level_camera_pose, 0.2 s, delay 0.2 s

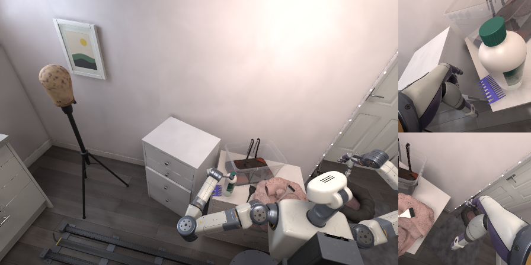R 914 850 765, 0 100 0, 20 0 98, 96, tips 15 -12 123, 21 106 124, 4 106 125, -13 107 122, -28 104 102. L 206 1142 839, 0 100 1, -8 1 -100, 72, tips 15 12 123, 15 -105 124, 6 -43 75, -10 -40 66, -21 -39 60. Base. Camera 1257, 6 65 76, 100 -9 0
R728712441500600500520500598096t500500500i500500500m500500500r500500500l500500500 L551786460500600501492501400072t500500500i500500500m500500500r500500500l500500500 B500500500

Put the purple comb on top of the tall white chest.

L558794460500600501490501401072r500500501
